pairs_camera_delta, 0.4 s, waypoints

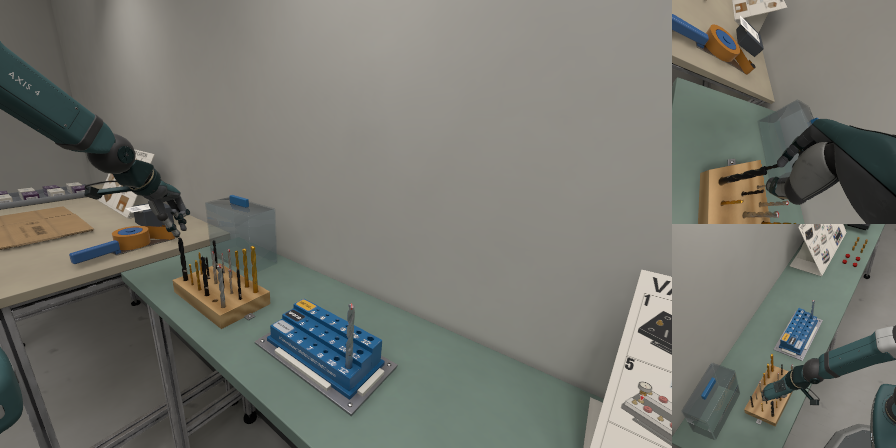R -385 11 793, 24 90 37, 3 -39 92, 9, tips 15 30 124, 16 64 125, 7 44 74. Base. Camera 460, 2 -94 -33

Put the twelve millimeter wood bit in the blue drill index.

position x=-7 y=+29 z=+14 rotation rx=+0.5 ry=-0.6 rz=-0.1 grip=-1 thumb thumb_x=+0 thumb_y=+0 thumb_z=+0 middle middle_x=+0 middle_y=+0 middle_z=-1 | base forward=+0 left=+0 turn_left=+0.0
